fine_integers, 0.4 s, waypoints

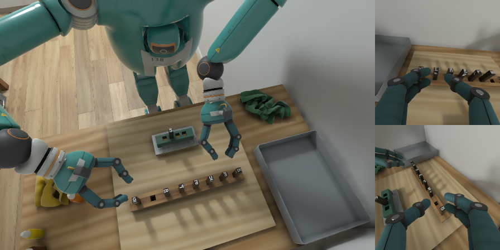R 585 -260 1033, 44 63 -64, 82 -57 -1, 26, tips 0 -22 146, 12 21 146, -12 21 146. L 577 15 992, 82 -13 -55, -12 -99 6, 26, tips 0 22 145, 12 -21 147, -12 -21 147. Base. Camera 722 -161 1551, -42 18 -89, 36 93 3
58485,-25975,103317,-22487,-11620,-10485,2592,0,-2210,14559,1152,2081,14650,-1151,2103,14623,57673,1457,99152,26738,-1246,14293,2590,0,2200,14549,1151,-2106,14688,-1152,-2094,14657,0,0,0

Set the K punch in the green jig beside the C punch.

58501,-25922,103364,-22496,-11623,-10485,2608,0,-2239,14503,1151,2091,14644,-1151,2113,14618,57370,5418,98643,27220,-1438,14631,2603,0,2208,14546,1151,-2180,14681,-1152,-2099,14651,0,-2,0
